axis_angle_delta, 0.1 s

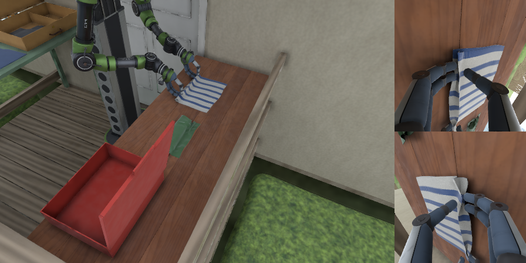R 391 -73 33, 55 -3 -83, -83 4 -55, 12, tips 0 -14 144, 12 15 146, -12 15 146. L 399 139 33, 55 -2 -84, 84 -4 55, 12, tips 0 15 144, 12 -15 146, -12 -14 145. Base. Camera 948 -1111 973, -26 63 -73, 91 42 4

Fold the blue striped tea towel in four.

right position: -1.1 0.0 0.4; rotation: -0.24 0.94 -0.24 0.1; gripper: 5.5; thumb: 0.0 -2.2 0.2; index: 0.0 2.0 0.1; middle: 0.0 2.1 0.1
left position: -1.1 0.1 0.3; rotation: -0.95 -0.23 0.20 0.1; gripper: 5.6; thumb: 0.0 2.2 0.1; index: 0.0 -2.0 0.1; middle: 0.0 -2.2 0.1
